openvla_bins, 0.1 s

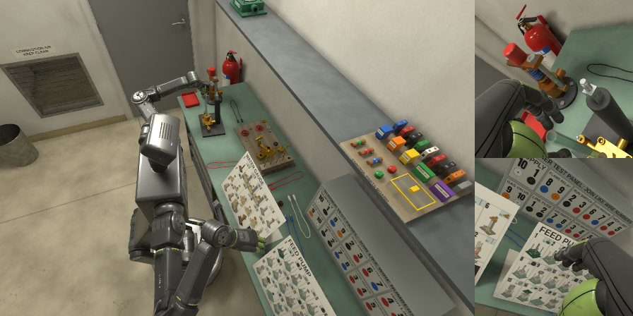R 26 313 904, -5 61 79, 98 -11 14, 96, tips 15 -12 123, 21 106 124, 4 106 125, -13 107 122, -28 104 102. L -201 -395 1564, -2 58 82, -28 78 -56, 30, tips 15 -24 124, 24 -69 125, 6 -69 125, -10 -40 61, -22 -40 56. Base. Camera 2114, 4 -60 -80

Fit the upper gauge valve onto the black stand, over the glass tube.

128 128 128 128 128 128 255 128 128 128 128 128 128 128 128 128 128 128 128 128 128 128 128 128 127 128 128 128 76 128 128 128 128 128 128 128 128 128 128 128 129 128 128 128 128 128 128
